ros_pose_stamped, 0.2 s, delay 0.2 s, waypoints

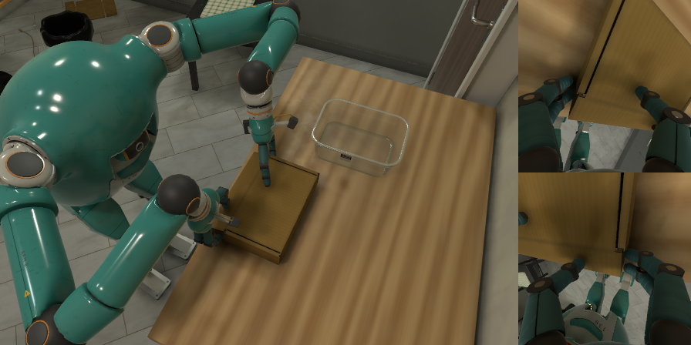R 444 -73 39, 4 36 -93, 12 -93 -35, 56, tips 0 -37 146, 12 36 146, -12 36 146. L 471 110 39, 28 -23 -93, 39 -86 33, 90, tips 0 54 146, 12 -53 147, -12 -53 147. Base. Camera 717 -402 818, -27 51 -82, 88 47 1
right_pose: {position: {x: 0.4440, y: -0.0731, z: 0.0387}, orientation: {x: -0.981, y: -0.056, z: -0.029, w: 0.182}}
right_gripper: {position: 0.0562}
right_thumb: {thumb_x: 0.0000, thumb_y: -0.0375, thumb_z: 0.1458}
right_index: {index_x: 0.0115, index_y: 0.0360, index_z: 0.1464}
right_middle: {middle_x: -0.0115, middle_y: 0.0357, middle_z: 0.1465}
left_pose: {position: {x: 0.4711, y: 0.1101, z: 0.0389}, orientation: {x: 0.958, y: 0.223, z: 0.110, w: 0.144}}
left_gripper: {position: 0.0899}
left_thumb: {thumb_x: 0.0000, thumb_y: 0.0541, thumb_z: 0.1456}
left_index: {index_x: 0.0115, index_y: -0.0527, index_z: 0.1466}
left_middle: {middle_x: -0.0115, middle_y: -0.0529, middle_z: 0.1466}
base: {forward: 0.0000, left: 0.0000, turn_left: 0.000}

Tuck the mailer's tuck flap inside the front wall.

right_pose: {position: {x: 0.4451, y: -0.0728, z: 0.0335}, orientation: {x: -0.986, y: -0.057, z: -0.030, w: 0.151}}
right_gripper: {position: 0.0415}
right_thumb: {thumb_x: 0.0000, thumb_y: -0.0316, thumb_z: 0.1457}
right_index: {index_x: 0.0115, index_y: 0.0350, index_z: 0.1464}
right_middle: {middle_x: -0.0115, middle_y: 0.0358, middle_z: 0.1465}
left_pose: {position: {x: 0.4709, y: 0.1119, z: 0.0325}, orientation: {x: 0.961, y: 0.221, z: 0.104, w: 0.130}}
left_gripper: {position: 0.0756}
left_thumb: {thumb_x: 0.0000, thumb_y: 0.0435, thumb_z: 0.1465}
left_index: {index_x: 0.0115, index_y: -0.0531, index_z: 0.1466}
left_middle: {middle_x: -0.0115, middle_y: -0.0519, middle_z: 0.1462}
base: {forward: 0.0002, left: 0.0003, turn_left: -0.001}
